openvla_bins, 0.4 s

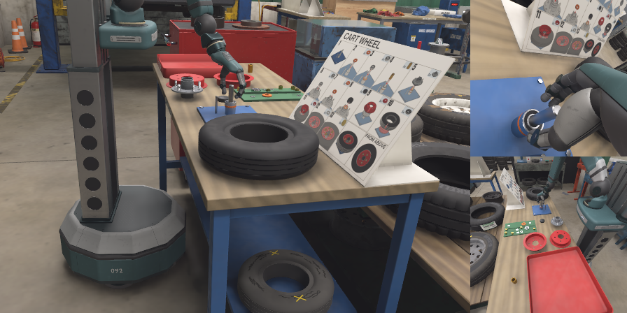R -13 -217 1479, -6 92 38, 78 28 -56, 45, tips 15 17 124, 24 77 126, 6 77 125. Base. Camera 1261, 5 -92 -39

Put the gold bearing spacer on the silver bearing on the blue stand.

129 91 113 128 128 128 119 128 128 128 128 128 128 128 128 128 128 128 128
